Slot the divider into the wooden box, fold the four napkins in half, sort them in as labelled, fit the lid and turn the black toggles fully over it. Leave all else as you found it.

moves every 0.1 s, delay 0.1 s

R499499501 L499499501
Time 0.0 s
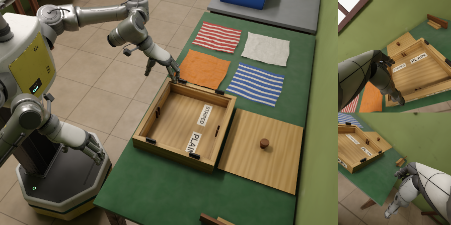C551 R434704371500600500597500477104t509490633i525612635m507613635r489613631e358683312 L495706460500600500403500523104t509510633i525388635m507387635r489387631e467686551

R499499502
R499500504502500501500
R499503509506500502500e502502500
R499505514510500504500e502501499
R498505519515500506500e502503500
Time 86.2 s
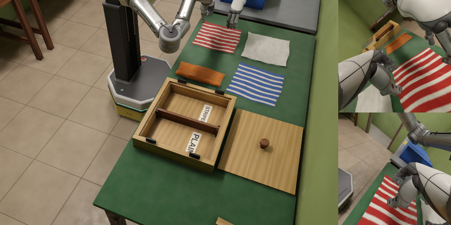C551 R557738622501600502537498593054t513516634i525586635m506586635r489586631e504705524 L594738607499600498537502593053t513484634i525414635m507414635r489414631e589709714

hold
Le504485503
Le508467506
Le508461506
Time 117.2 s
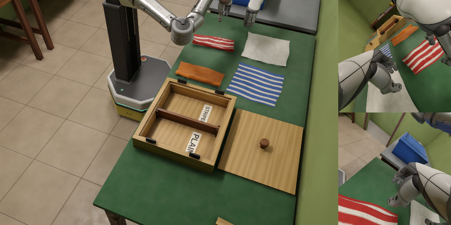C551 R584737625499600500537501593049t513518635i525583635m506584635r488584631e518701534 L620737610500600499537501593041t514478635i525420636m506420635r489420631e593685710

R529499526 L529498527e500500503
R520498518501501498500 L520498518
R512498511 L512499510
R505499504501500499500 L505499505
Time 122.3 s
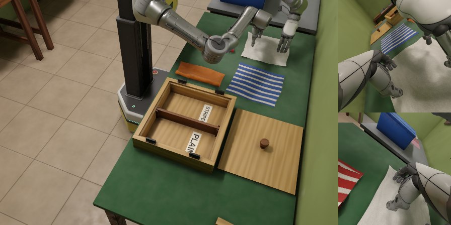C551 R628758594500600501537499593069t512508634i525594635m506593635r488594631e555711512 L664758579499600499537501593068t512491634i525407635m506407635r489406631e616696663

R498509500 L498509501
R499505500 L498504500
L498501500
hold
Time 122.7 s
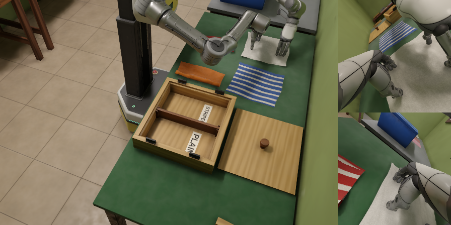C551 R628763594500600501537499593069t512508634i525594635m506593635r488594631e554714513 L664763579500600499537501593068t512491634i525407635m506407635r489406631e616698662

L499499500
hold
hold
R499500500 L498500500
R499502500 L498501500
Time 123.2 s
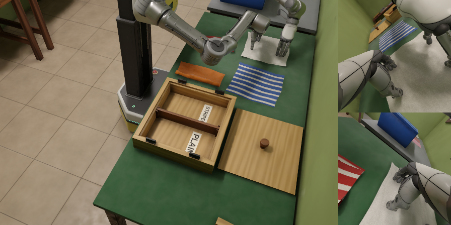C551 R628763594500600501537499593069t512508634i525594635m506593635r488594631e554714513 L665763579500600499537501593068t512491634i525407635m506407635r489406631e616698662

R498502500 L498501500
R498502500 L499501500
R499502500 L498501500
L498501500
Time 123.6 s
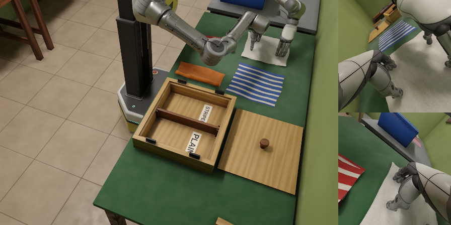C551 R628764594500600501537499593069t512508634i525594635m506593635r488594631e554715513 L665764579500600499537501593068t512491634i525407635m506407635r489406631e616699662

R499500500
Rm500501500
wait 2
Rt501504500i500496500m500497500r500497500 Lt501495500i500504500m500503500r500503500
Rt501505500i500495500m500495500r500495500 Lt501494500i500506500m500505500r500505500
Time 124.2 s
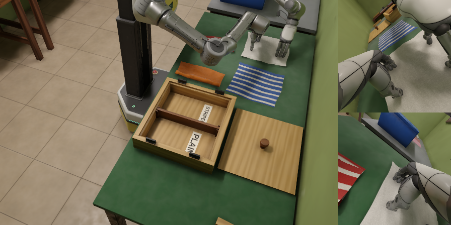C551 R628765594500600501537499593069t512508634i525594635m506593635r488594631e554715513 L665765579500600499537501593068t512491634i525407635m506407635r489406631e616699662

Rt501505500i500495500r500495500 L498500501m500505500r500505500
Rt501505500i500495500m500495500r500495500 Lt501496500i500505500m500505500r500505500
Rt501505500i500495500m500495500r500495500 Lt501496500i500505500m500505500r500505500
Rt501505500i500495500m500495500r500495500 Li500505500m500505500r500505500
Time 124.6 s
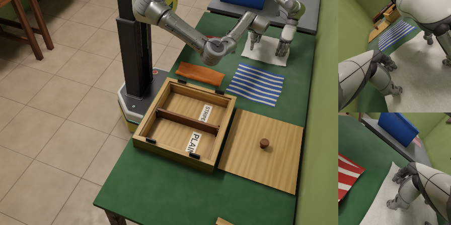C551 R628765594500600501537499593060t512512634i525587635m506589635r488587632e554715513 L664765579500600499537501593056t513485634i525414635m506412635r489413631e616699662

Rt501505500i500495500m500495500r500495500 Lt501496500i500505500m500505500r500505500
Ri500495500m500495500r500495500 L499499500i500504500m500505500r500505500
Rt501505500i500495500m500495500r500495500 Lt501496500i500504500m500505500r500505500
Rt501505500i500495500m500495500r500495500 Lt501496500i500504500m500505500r500505500
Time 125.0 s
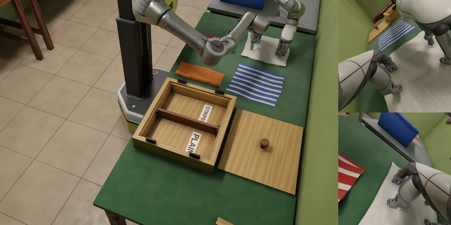C551 R628765594500600501537499593051t513515634i525582635m506583635r489581632e554715513 L664765579500600499537501593046t513481634i525420635m506417635r489419631e616699662

Rt501505500i500495500m500495500r500495500 Lt501496500i500504500m500505500r500505500
Rt501505500i500494500m500495500r500495500 Lt501496500i500504500m500505500r500505500
Rt501504500m500495500r500494500 Lt501496500i500504500m500505500r500505500
R498501499t501504500i500493499m500495500r500494500 Lt501496500i500504500m500505500r500505500
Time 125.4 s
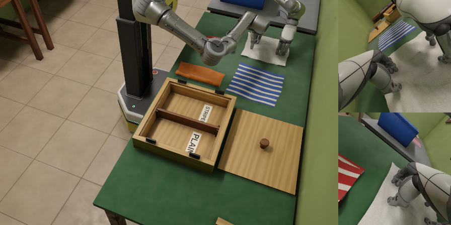C551 R628765594500600501537499593041t514520634i525579636m506577635r489574632e554715513 L664765579500600499537501593037t514477634i525425635m506421636r489426631e616699662

Rt501504500i500493499m500495500r500494500 Lt501496500i500504500m500506500r500505500
Rt501504500i500498499m500495500r500494500 Lt501496500i500504500m500506500r500505500
Rt501504500i500501500m500495500r500494500 Lt501496500i500504500m500506499r500505500
Rt501504500m500495500r500494500 L499500501t501496500i500504500m500506499r500505500
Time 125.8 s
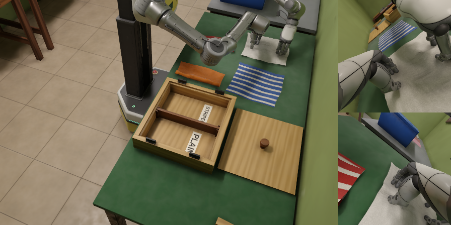C551 R628765593500600501537499593032t514524634i525575635m506570635r489566632e554715513 L664765579500600499537501593028t515472634i525430635m506427636r489432631e616699662

Rt501505500m500495500r500494500 Lt501496500i500504500m500506499r500505500
Rm500495500r500494500 Lt501496500i500505500m500505500r500506500
Rt501506500m500495500r500494500 Lt501496500i500506499m500504500r500506500
Rt501507500m500495500r500494500 Lt501496500i500507499m500504500r500506500
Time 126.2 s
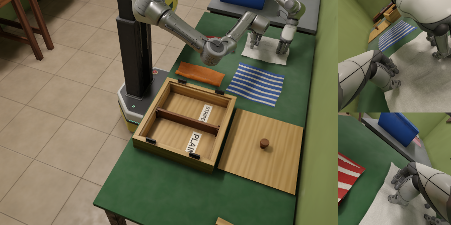C551 R628765593500600500537500593029t514525634i525576635m506564635r489559632e554715513 L664765579500600499537501593018t516467634i525433636m506434635r489439632e616699662

Rt501504500m500495500r500494499 Lt501496500i500506500m500505500r500506500
Rt500503499m500495500 Lt501496500i500505500m500504500r500506500
Rm500495500 Lt501496500i500506500m500505500r500505499
Rm500495500r500499500 Lt501496500i500507499m500505500
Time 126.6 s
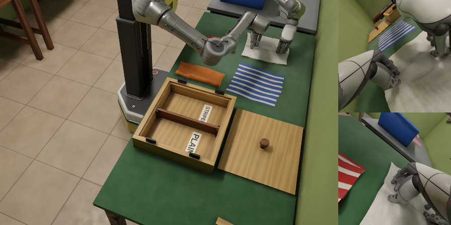C551 R628765593500600500537500593025t514525635i525576635m506558636r489552631e554715513 L664765579500600499537501593008t516463634i525439636m506439635r489446632e616699662

R499501501m500494500 Lt501495500i500507499m500505500
Rt500503500m500499500r500504501 Lt501495500i500507499m500505500
Rt501507499i500497500m500499499r500508500 Lt501495500i499504499m500505500
Rt501512498i499494499m500498498 Lt501494500i499500500m500505500
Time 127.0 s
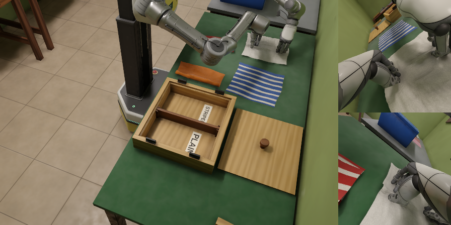C551 R628765594500600501536499593020t515529634i525576635m506554636r489554631e554715513 L665765579500600499537501593000t517459635i526446635m506445636r489449631e616699662

Rt501512498i499494499 Lt501494500
Rt500508498i500494499m500497499 Lt501493500
Rt500504499i500494499r500499500 Lt501495498i500503499m500502499
Rt500503499r500498500 Lt501490496i499507498m500504498
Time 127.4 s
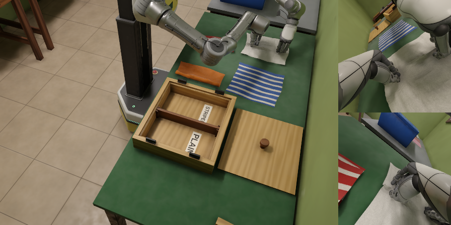C551 R628765594500600501537499593007t517539632i525572635m506552634r489559631e554715513 L665765580500600499537500593000t517457636i525444636m506447636r489449631e616699662

Rt500504499m500497499 Lt502485495i498509497
Rt500504499 Lt502485496m500504498
Rt500504499r500499500 Lt502486496
Rt500504499i500498500m499496499 Lt502486495
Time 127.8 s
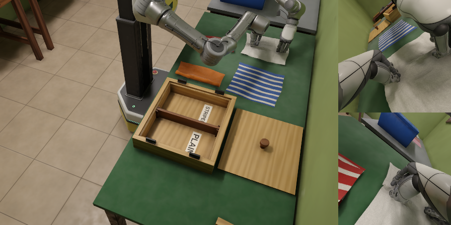C551 R628765594500600501537499593005t517539632i524568634m507552635r489557631e554715513 L665765580500600500537500593000t517456636i525447635m507448636r489449631e616699662

Rt500505499r500499500 Lt502486495m499504498
Rt500505499 Lt502486495
Rt500505499i500497499m500496499r500499500 Lt502486496
Rt500506499r500499500 Lt502486496
Rt500506498r500499500 Lt502486495
Rt500506498i500498500r500499500 Lt502486495
Rt500506498i500498500r500499500 Lt502486495
Rt500506498 Lt502486495
Rt500506498r500499500 Lt502486495
Rt500507498 Lt502486495
Rt500507498 Lt502486496
Rt500506498 Lt502486496
Rt500507498i499497499 Lt502486495
Rt500507498 Lt502486495
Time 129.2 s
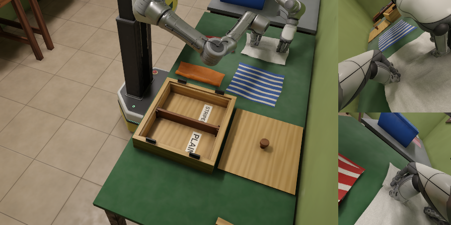C551 R628765594500600501537499593003t517539633i524566634m506552636r489554631e554715513 L665765580500600500537500593000t517456635i525447635m506449636r489449631e616699662

Rt500507498 Lt502486495
Rt500507498 Lt502486495
Rt500507498 Lt502486495
Rt500507498 Lt502486496
Rt500507498 Lt502486496
Rt500507498 Lt502486495
Rt500507498 Lt502486495
Rt500507498 Lt502486495
Rt500507498 Lt502486495
Rt500507498 Lt502486495
Rt500507498 Lt502486496
Rt500507498 Lt502486496
Rt500507498 Lt502486495
R499500499t500507498 L498500499t502486495
R499497499t500507498 L498498499t502486495
R499495499t500507498 L497496498t502486495
R499493500t500506498i500498500 L498494499t502487496
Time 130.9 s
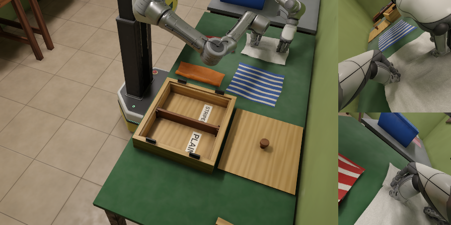C551 R628764594500600501537499593003t517540633i524566634m507552636r489554631e554715513 L665765580500600500537500593000t517456635i525447635m506449636r489449631e616699662

R498492501t500506498 L498494500t501487496
R498492501t500506498r500499500 L498494500t502487496
R499494500t500506499 L498495500t502486495
Rt500506499 Lt502487495
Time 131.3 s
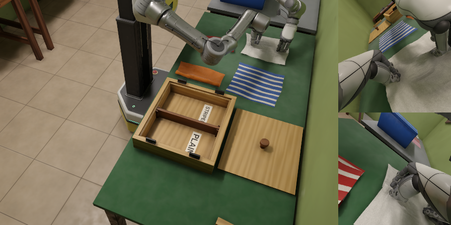C551 R628761594500600501537499593001t517541633i524564634m507552636r489554631e555713512 L664763579500600499537501593000t517456635i525447635m506449636r489449631e616698662

Rt500506499i500499500 Lt502487495
Rt500506498r500499500 Lt501487496
Rt500506498i500499500 Lt501487496
Rt500506498i500499500 Lt502487496
Rt500506498 Lt502487496
Rt500506498 Lt502487495
Rt500506498 L499499501t501489496i499504498m500501498r500498501
Rt500506498 Lt498505500i502488503m501486502r499484503
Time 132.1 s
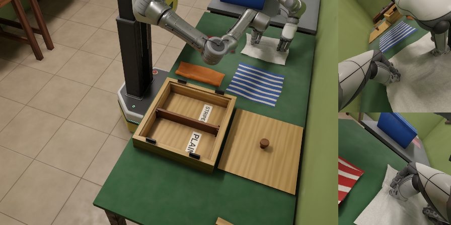C551 R628761594500600501537499593000t517542633i524562634m507553636r489552631e555713512 L664762579500600499537501593000t517455635i525447635m506449636r489449631e616698663

Rt500506498 L498499502t495527500i501470502m501468502r500466502
Rt500506498 L497500504t495533500i501462501m500461501r500465500
Rt500506498 L497500505t495529498i499471497m499474498r501479498
Rt500506498 L498499504499500501500m499487497r500488498
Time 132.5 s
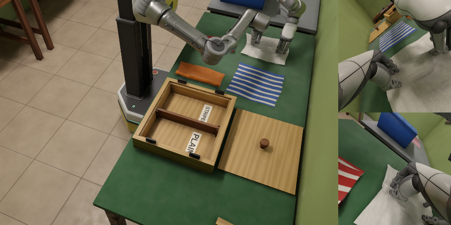C551 R628761594500600501537499593000t517542633i524562634m507553636r489552631e555713512 L664763580500600499537501593042t514478636i526420638m507418638r488417634e616698664

Rt500506498 L498499502m500495499r500493499
Rt500506498 L498499500500500500500i499498500m500498500
Rt500506498 L498499500
Rt500506498
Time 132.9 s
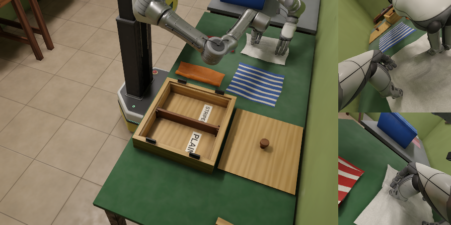C551 R628761594500600501537499593000t517542633i524562634m507553636r489552631e555713512 L664763581499600498537502593070t512492634i525406635m507405635r489405632e616699665

Rt500506498
Rt500506498
Rt500506498
Rt500506498
Rt500506498
Rt500506498
Rt500506498
Rt500506498
Rt500506498
Rt500506498
Rt500506498
Rt500506498
Rt500506498
Rt500506498
Rt500506498
Rt500506498
Rt500506498
Rt500506498
Rt500506498
Rt500506498
Rt500506498
Rt500506498
Rt500506498
Rt500506498 L498501500
Rt500506498 L498502500
Rt500506498 L498503500
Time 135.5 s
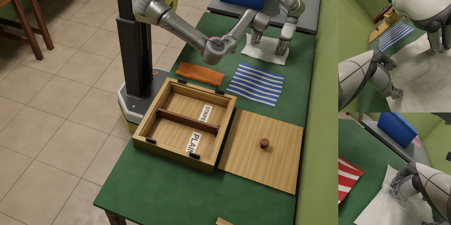C551 R628761594500600501537499593000t517542633i524562634m507553636r489552631e555713512 L664763581499600499537502593071t512493634i525405636m506405635r489404632e616699665

Rt500506498 L498503500
Rt500506498 L498503500
Rt500506498 L498501500
Rt500506498 L498500500
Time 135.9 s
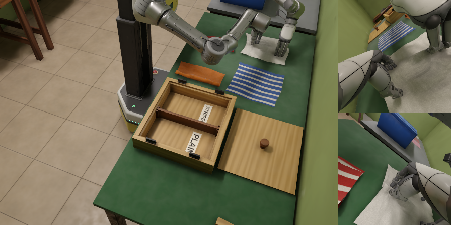C551 R628761594500600501537499593000t517542633i524562634m507553636r489552631e555713512 L664765581499600499537502593071t512493634i525405636m506406635r489404632e616700665

Rt500506498
Rt500506498
Rt500506498 Lm500499500
Rt500506498
Rt500506498 Lt501496501i500502500m500503500r500502500
Rt500506498 Lt501494501i500504500m500505500r500504500
Rt500506498 Lr500504500
Rt500506498 Lt501496500i500504500m500505500r500505500
Rt500506498 Li500504500m500505500r500505500
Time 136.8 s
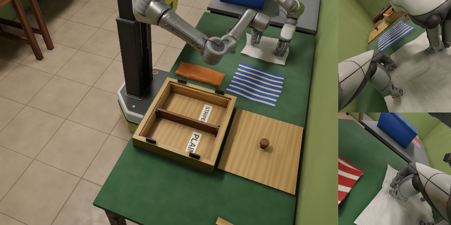C551 R628761594500600501537499593000t517542633i524562634m507553636r489552631e555713512 L664765581499600499537501593065t512491634i525408636m506410635r489408632e616700665

Rt500506498 Li500504500m500505500r500505500
Rt500506498 Lt501496500i500505500m500505500r500505500
Rt500506498 Lt501496500i500505500m500505500r500505500
Rt500506498 Lt501495500i500505500m500505500r500505500
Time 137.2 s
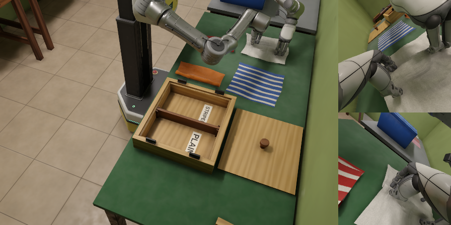C551 R628761594500600501537499593000t517542633i524562634m507553636r489552631e555713512 L664765581499600499537501593059t512489634i525413636m506414635r489414632e616700665

Rt500506498 Lt501495500i500505500m500505500r500505500
Rt500506498 Lt501495500i500506500m500505500r500506500
Rt500506498 Lt501495500i500506500m500505500r500506500
Rt500506498 Lt501495500i500506500m500505500r500506500
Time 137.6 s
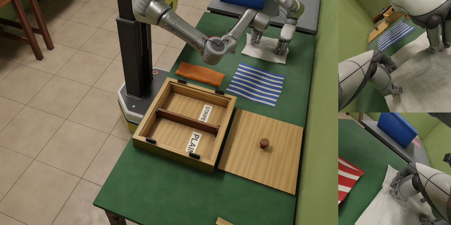C551 R628761594500600501537499593000t517542633i524562634m507553636r489552631e555713512 L664765581499600499537501593051t513486634i525419636m506419636r489421632e616700665

Rt500506498 Lt501495500i500507500m500506500r500506500
Rt500506498 Lt501495500i500508499m500506500r500506500
Rt500506498 Lt501495500i500508499m500506500r500506500
Rt500506498 Lt501495500i500508499m500506499r500506500
